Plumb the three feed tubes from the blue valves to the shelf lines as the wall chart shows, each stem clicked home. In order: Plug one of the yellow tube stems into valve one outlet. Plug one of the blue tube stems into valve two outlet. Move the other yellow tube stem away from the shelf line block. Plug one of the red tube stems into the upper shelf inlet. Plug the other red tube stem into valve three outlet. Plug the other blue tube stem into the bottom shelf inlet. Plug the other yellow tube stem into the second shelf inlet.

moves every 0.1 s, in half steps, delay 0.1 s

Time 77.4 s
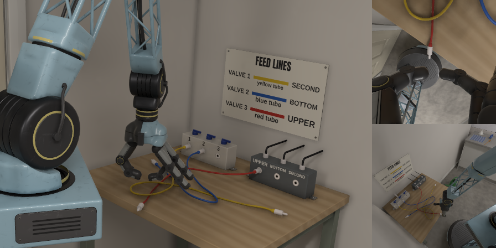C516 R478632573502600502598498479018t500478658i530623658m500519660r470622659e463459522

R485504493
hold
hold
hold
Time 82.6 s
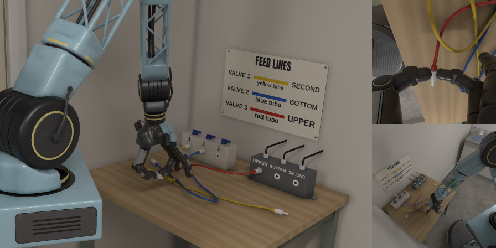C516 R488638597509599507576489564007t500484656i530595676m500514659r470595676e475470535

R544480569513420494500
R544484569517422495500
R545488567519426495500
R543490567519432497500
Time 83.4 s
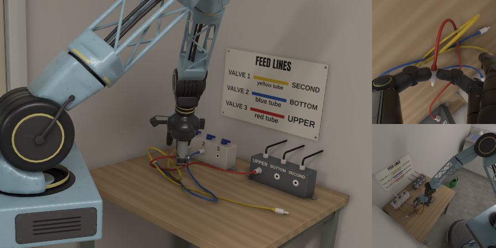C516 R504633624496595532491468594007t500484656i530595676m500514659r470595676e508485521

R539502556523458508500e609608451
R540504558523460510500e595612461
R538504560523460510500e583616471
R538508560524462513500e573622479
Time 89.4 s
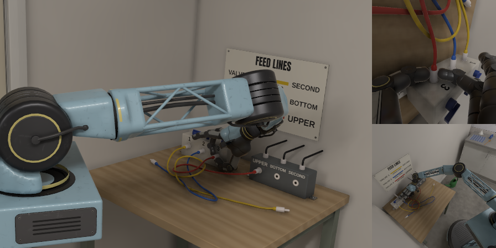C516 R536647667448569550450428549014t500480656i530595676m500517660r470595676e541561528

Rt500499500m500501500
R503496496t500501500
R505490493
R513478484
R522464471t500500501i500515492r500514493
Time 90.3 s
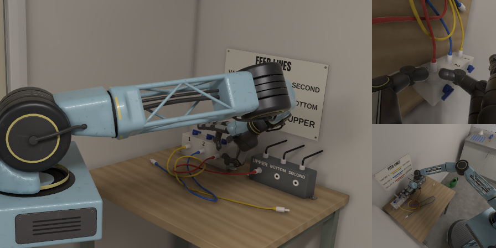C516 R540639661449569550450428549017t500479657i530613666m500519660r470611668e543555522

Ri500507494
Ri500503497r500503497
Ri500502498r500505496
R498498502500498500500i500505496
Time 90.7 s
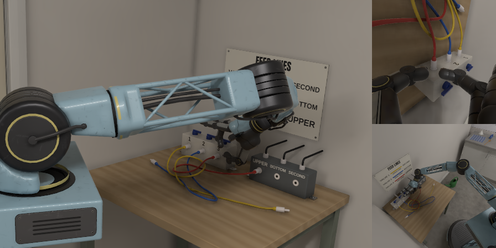C516 R541638660448569550450428549017t500479657i530621660m500519660r470620661e544554521

R485494503503492494500r500503497
R466488506506486487500i500503498
R435482512511474476500
R410476516512462466500
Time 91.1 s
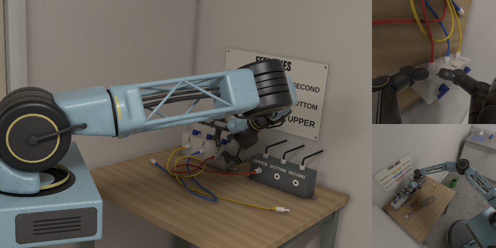C516 R539637661449570549445429544017t500479657i530625657m500519660r470624657e543553521

R388476522512450457500
R378478524511444453500
R373484525503440450500e440424574
R378488524497438449500e427430588
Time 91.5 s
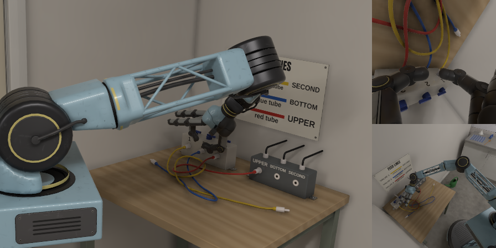C516 R518633665455580540418446517017t500479657i530624658m500519660r470624657e538540529

R388494524489442449500e419446599
R398498522482446454500
R409500520477450457500
R415506519475454461500
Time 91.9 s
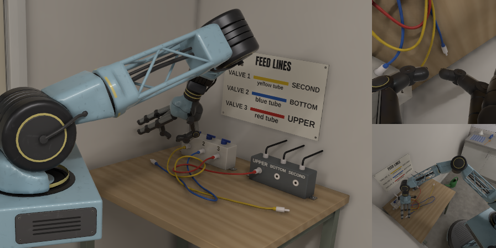C516 R496632669473594519405476481017t500479657i530623658m500519660r470625657e522529547

R430506516478464467500
R451506511482474476500
R475504505488486486500
hold
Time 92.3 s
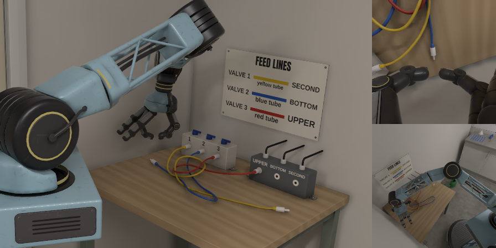C516 R482633672492600500410493458017t500479657i530623658m500519660r470625657e504526564

R498500500498500498500
hold
hold
R503522494500494500500
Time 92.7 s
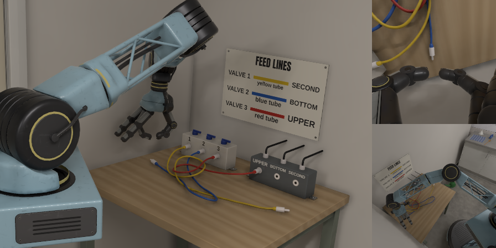C516 R481633672495600498411495456017t500479657i530623658m500519660r470625657e501526566

R506546489500490500500
R509576483500486500500
R511590484500484500500e519550506
R509586485500488500500e517550505
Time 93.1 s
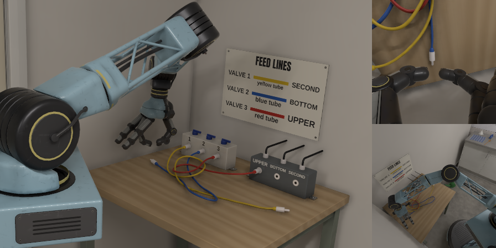C516 R481641671495600497413495450017t500479657i530623658m500519660r470625657e503529567

R505568493500494500500
R500540498
R498522500
hold
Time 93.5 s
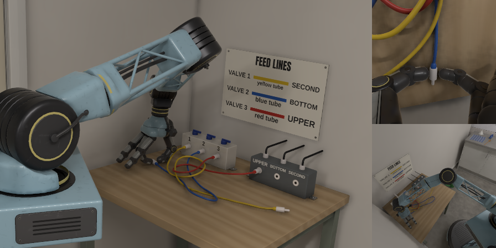C516 R482656669495600496416494445017t500479657i530623658m500519660r470625657e505538568

R500504498t500499501
hold
Rt500499502
hold
Rt500502502m500496500
R500504498t500504501m500495500
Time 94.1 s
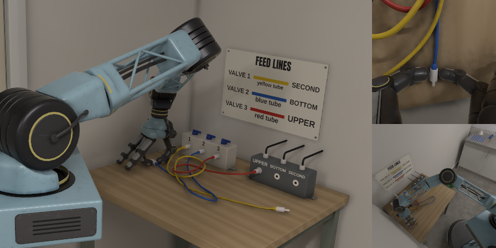C516 R483656669496600497416495445017t500479657i530623658m500519660r470625657e505538569

Rm500495500
Rt500500501m500499500
Rt500505497i500499500m500489494r500497503
Rt500512493i500496503m500478486r500493506
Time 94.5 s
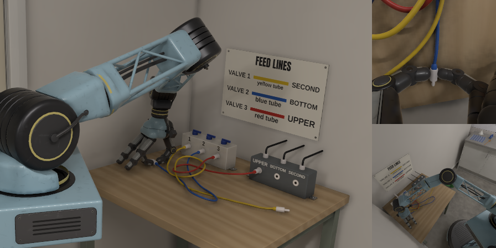C516 R483656669496600497416495445011t500482657i530623658m500516661r470624657e505538569

Rt500517490i500493506m500472480r500493506
Ri500494505m500473482r500492506
R498500498i500495504r500492506
R500494498t500516491i500495504m500473482r500492506
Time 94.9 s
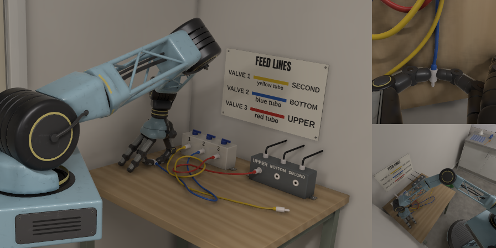C516 R483657669496600497416495445007t500483656i530614666m500513659r470616664e505538569

R500482498i500495503r500492505
R502464498t500517491r500492505
R500456500i500499500r500492505
R500462500r500492504
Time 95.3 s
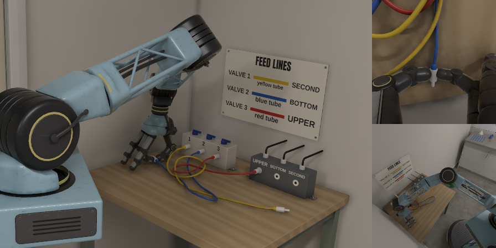C516 R483652669496600497416495445007t500483656i530604673m500514659r470606671e505536568

R498478500
R500488500
Rm500472481r500495502
hold
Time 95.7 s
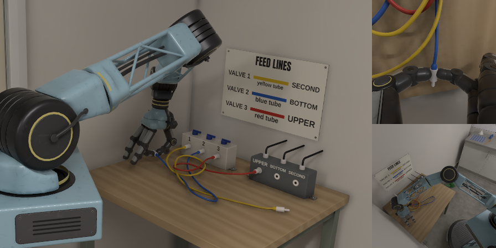C516 R483648669496600497416495446007t500484656i530602674m500514659r470599674e505533567

hold
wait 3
R496494487500504500500
R493488472500508500500
R489476451498516502500
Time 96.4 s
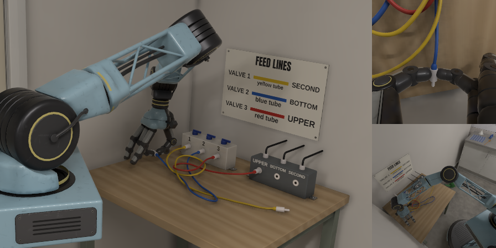C516 R482648668495600497416494446007t500484656i530602674m500514659r470595676e505532566

R486468432497524504500e522448455
R489462415495532505500e529436440
R496460402495536505500e531432430
R513466397494542509500
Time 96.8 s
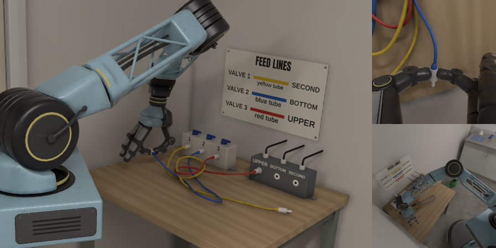C516 R480642656493600496409493460007t500484656i530602674m500514659r470595676e509521558

R530474394494544511500
R549480391494548513500
R559484391493550515500
R568488395495550517500
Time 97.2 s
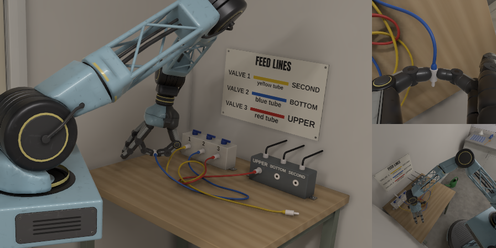C516 R484636635487599497402486489007t500484656i530602674m500514659r470595676e516508540

R577490400498548520500
R590492411500546522500
R600494423502546525500e565520378
R610498435505544525500
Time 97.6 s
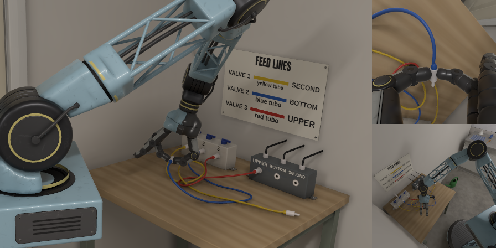C516 R499634615474597503406474523007t500484656i530602674m500514659r470595676e525503518

R616502444507542526500
R617502450509540526500
R617504461512536525500
R616512477514528523500
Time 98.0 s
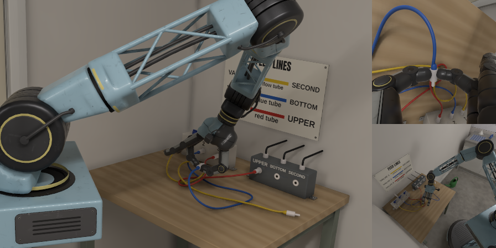C516 R521634603461590517423457547007t500484656i530602674m500514659r470595676e537511494

R613518496514522521500
R609526518514516521500
R608528530517510519500
R605532536517506517500
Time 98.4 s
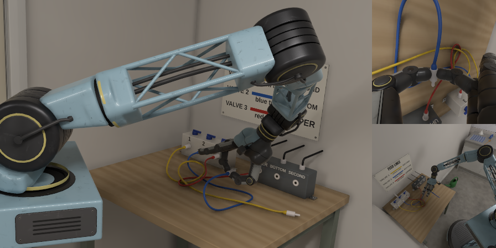C516 R544637602452581533439442554007t500484656i530602674m500514659r470595676e546528481

R601532539516506515500
R587532545512504512500
R575530546509504508500
R559526543e502566555
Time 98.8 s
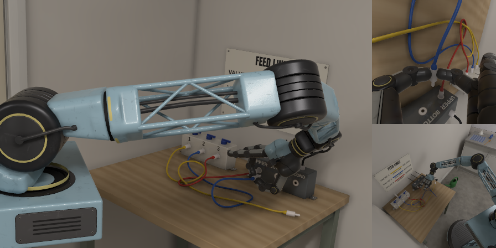C516 R564642609444571543448430549007t500484656i530602674m500514659r470595676e552550486

R542520538
R525514529
R515506519
hold
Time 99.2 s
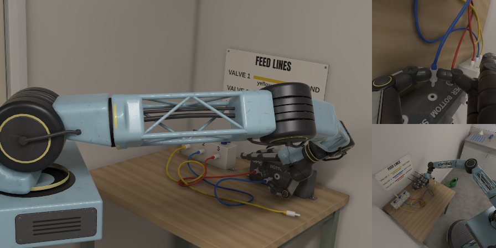C516 R574647617443569544450428548007t500484656i530602674m500514659r470595676e552561496

R502500502
hold
hold
hold
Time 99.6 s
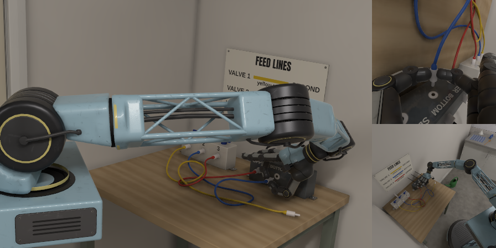C516 R574647618444569545450428548007t500484656i530602674m500514659r470595676e551562497

hold
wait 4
R505498505
R510498510
R513498517
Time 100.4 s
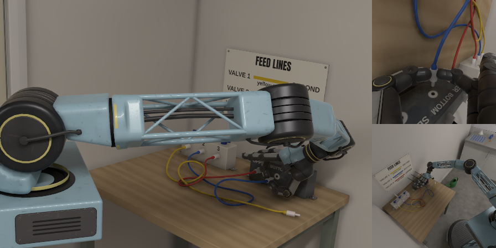C516 R575647618444570545450428548007t500484656i530602674m500514659r470595676e551562497

R515500517
R517500517
R516500515
R512500512
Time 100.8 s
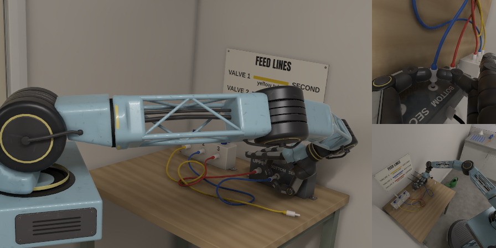C516 R578647622444570545450428549007t500484656i530602674m500514659r470595676e550564503

R510502510
hold
R504502503501496504500
R502502502
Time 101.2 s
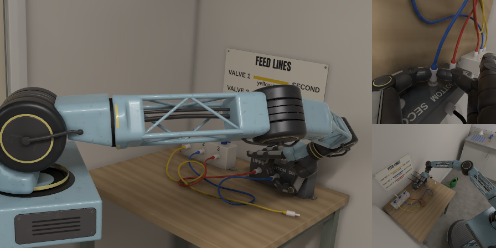C516 R579647623445571545449429549007t500484657i530602674m500514660r470595676e550564505

hold
hold
R503504505501500504500
R507504507
R510504512501502504500
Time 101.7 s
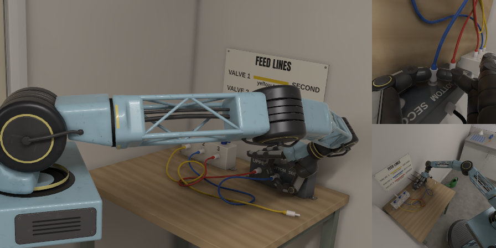C516 R580646623445570545450429549007t500484657i530602674m500514660r470595676e550564505

R513502517501504504500
R513502517503504505500
R513504517503502505500
hold
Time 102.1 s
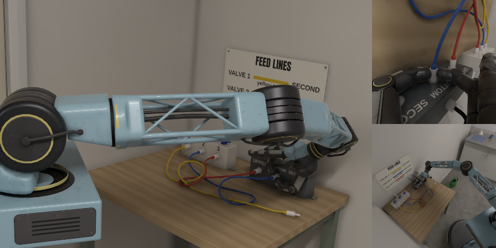C516 R581646625447570547451429551007t500483657i530602674m500513660r470596676e549565506

hold
R507502507
R502502502
R500502502
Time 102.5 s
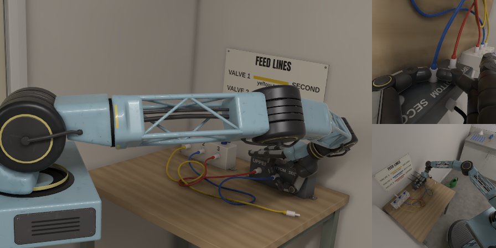C516 R581647625448571548451429551007t500483657i530602674m500513660r470596675e550564505

R498502500
hold
hold
Rt500513493i500505497m500478487
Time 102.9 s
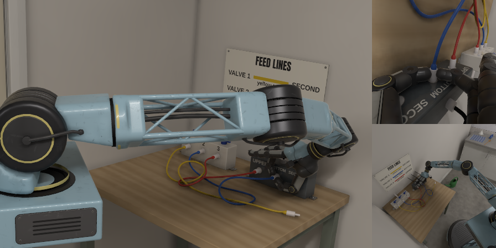C516 R581646625447570547451429551007t500483657i530602674m500513660r470596675e550564505

Rt500505498i500502499m500492496r500499500
Rt500499500i500500501m500499500r500499500
Rm500500499r500501500
Rt500500499m500500499r500500501
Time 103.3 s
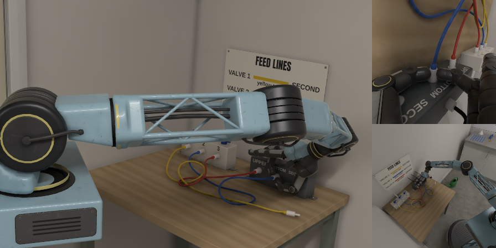C516 R581646625447570547451429551010t500481658i530602674m500514661r470596675e550564505

Rt500500499i500498501m500500499r500500501
Rt500498499i500502499m500504499r500505497
Rt500496500m500505500r500504498
Rt500496500i500503499r500505497
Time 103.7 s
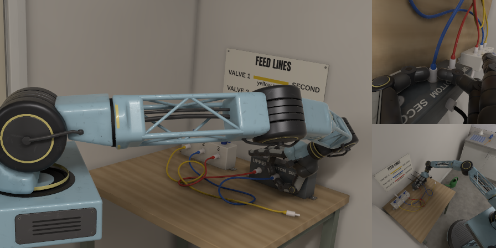C516 R581646625447570547452429551013t500480657i530601674m500516660r470597675e550564505

Ri500503498m500502500r500505497
Rt500498500
R503498496i500502499
R510490490
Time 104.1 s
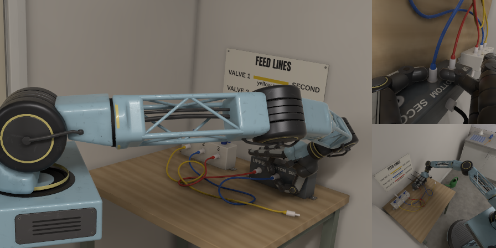C516 R581646625447570547452429551020t500477657i530603674m500520660r470602673e550564505

R520476477
R528462469r500499500
R526460468t500501500r500498501
R521468475500500500500t500502500i500509494r500508496
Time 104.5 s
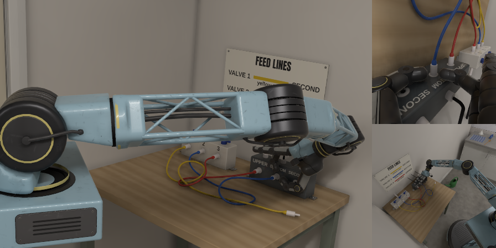C516 R584642621446569548453428551021t500476657i530605673m500520660r470603672e550563503

R511484486i500512492r500515491
R503494494t500502501i500515488r500516489
Rt500501501i500510492r500512491
Ri500509493r500508494
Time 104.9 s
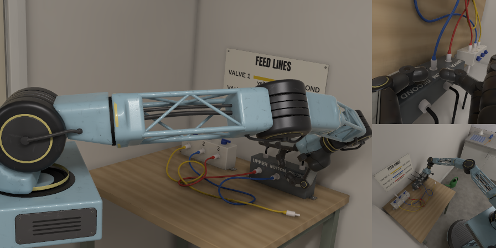C516 R587638618446569548452428551019t500478657i530614666m500520660r470616664e550560501

Ri500509492r500505496
R499498494496504501500i500505496
R497496481491510502500i500504497
R495492460481518503500
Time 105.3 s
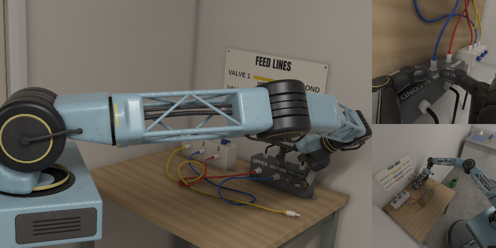C516 R587638617446569548453428552018t500478658i530623659m500520660r470624658e551560501

R493488438469528500500
R491486425460538497500i500501499e494398436
R490486423457542492500e483384446
R489488427455542488500e473380469
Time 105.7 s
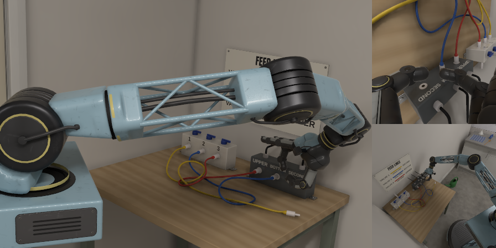C516 R586636607454578543465440572018t500478658i530623658m500520660r470624657e550546490

R488488433455540481500e464380485
R487488437454540475500e461392493
R490488441457538470500e453392514
R491490450459534468500e443392542
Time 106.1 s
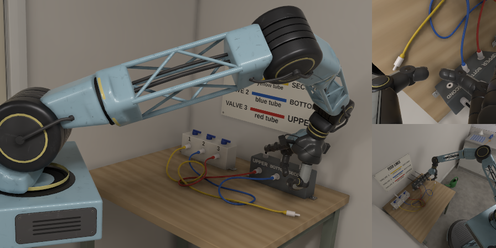C516 R584635592475593527485468594018t500478658i530623658m500520660r470624657e544522485

R491492462467526471500
R493494474476516477500
R499496486484508487500
hold
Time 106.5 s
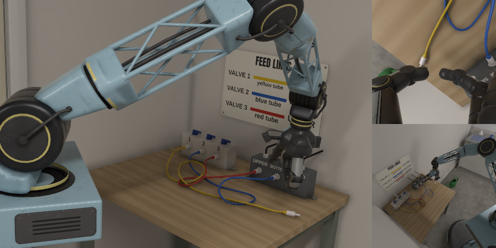C516 R583633583497600509501491600018t500478658i530623658m500520660r470624657e534504493

R500500500
hold
hold
hold
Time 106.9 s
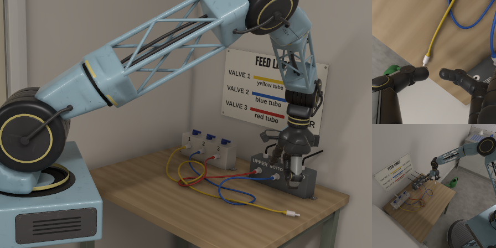C516 R583633582500600505502495600018t500478658i530623658m500520660r470624657e532503495

hold
R500500502
hold
R498502502
